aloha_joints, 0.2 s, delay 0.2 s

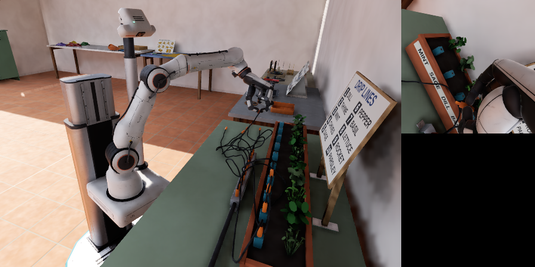R joints -74 21 65 -64 86 6, 372 583 1026, 27 -28 -92, 76 65 2, 0, tips 24 53 155, 26 78 157, 9 63 89, -14 61 80, -31 59 72. Torso joints 306. Base. Camera 882 -432 1420, -60 68 -43, 74 67 3
[-1.297, 0.373, 1.142, -1.117, 1.502, 0.105, 0.00, 0.024, 0.053, 0.155, 0.026, 0.078, 0.157, 0.009, 0.063, 0.089, -0.014, 0.061, 0.080, -0.031, 0.059, 0.072, 0.306, 0.000, 0.000, 0.000]

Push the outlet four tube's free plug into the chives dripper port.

[-1.218, 0.220, 1.372, -1.209, 1.347, -0.030, 0.00, 0.026, 0.064, 0.149, 0.028, 0.068, 0.151, 0.009, 0.064, 0.089, -0.014, 0.061, 0.079, -0.031, 0.059, 0.072, 0.306, 0.000, 0.000, 0.000]
